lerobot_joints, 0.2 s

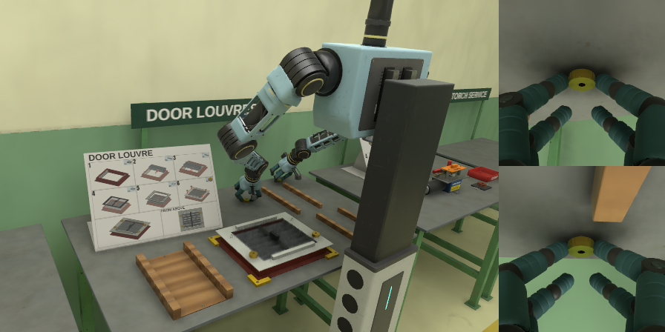R joints 41 25 -79 49 21 -26 -31, 600 -222 24, 60 2 -80, -3 100 0, 20, tips 18 -19 129, 19 18 129, -19 16 129, -19 -16 128. L joints 37 19 -84 68 17 -37 -39, 497 34 25, 48 -24 -84, 44 90 0, 23, tips 19 20 131, 19 -20 131, -19 -18 131, -19 18 131. Torso joints 893. Base. Camera -606 924 685, 73 -59 -35, -60 -79 9
{"right_j1.pos": 41.5, "right_j2.pos": 24.6, "right_j3.pos": -79.1, "right_j4.pos": 49.2, "right_j5.pos": 21.4, "right_j6.pos": -26.0, "right_j7.pos": -30.7, "right_grip.pos": 18, "right_thumb_x.pos": 18.1, "right_thumb_y.pos": -19.0, "right_thumb_z.pos": 129.5, "right_index_x.pos": 18.6, "right_index_y.pos": 17.6, "right_index_z.pos": 129.2, "right_middle_x.pos": -18.6, "right_middle_y.pos": 15.5, "right_middle_z.pos": 128.6, "right_ring_x.pos": -18.6, "right_ring_y.pos": -16.1, "right_ring_z.pos": 128.4, "left_j1.pos": 36.9, "left_j2.pos": 18.8, "left_j3.pos": -83.9, "left_j4.pos": 68.0, "left_j5.pos": 16.6, "left_j6.pos": -37.0, "left_j7.pos": -39.4, "left_grip.pos": 21, "left_thumb_x.pos": 18.6, "left_thumb_y.pos": 19.5, "left_thumb_z.pos": 130.6, "left_index_x.pos": 18.6, "left_index_y.pos": -19.6, "left_index_z.pos": 130.8, "left_middle_x.pos": -18.6, "left_middle_y.pos": -18.2, "left_middle_z.pos": 131.0, "left_ring_x.pos": -18.6, "left_ring_y.pos": 18.0, "left_ring_z.pos": 131.0, "t1.pos": 893.1, "forward.pos": 0.0, "left.pos": 0.0, "turn_left.pos": 0.0}

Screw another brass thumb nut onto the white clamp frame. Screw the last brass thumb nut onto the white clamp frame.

{"right_j1.pos": 41.4, "right_j2.pos": 24.5, "right_j3.pos": -79.1, "right_j4.pos": 49.1, "right_j5.pos": 21.2, "right_j6.pos": -26.1, "right_j7.pos": -30.6, "right_grip.pos": 4, "right_thumb_x.pos": 18.1, "right_thumb_y.pos": -10.0, "right_thumb_z.pos": 127.5, "right_index_x.pos": 18.6, "right_index_y.pos": 4.6, "right_index_z.pos": 125.2, "right_middle_x.pos": -18.6, "right_middle_y.pos": 4.5, "right_middle_z.pos": 125.6, "right_ring_x.pos": -18.6, "right_ring_y.pos": -5.1, "right_ring_z.pos": 125.4, "left_j1.pos": 36.9, "left_j2.pos": 18.7, "left_j3.pos": -83.9, "left_j4.pos": 67.8, "left_j5.pos": 16.5, "left_j6.pos": -36.8, "left_j7.pos": -39.3, "left_grip.pos": 4, "left_thumb_x.pos": 18.6, "left_thumb_y.pos": 7.5, "left_thumb_z.pos": 126.6, "left_index_x.pos": 18.6, "left_index_y.pos": 0.4, "left_index_z.pos": 122.8, "left_middle_x.pos": -18.6, "left_middle_y.pos": 0.8, "left_middle_z.pos": 123.0, "left_ring_x.pos": -18.6, "left_ring_y.pos": -1.0, "left_ring_z.pos": 123.0, "t1.pos": 892.9, "forward.pos": 0.0, "left.pos": 0.0, "turn_left.pos": 0.0}
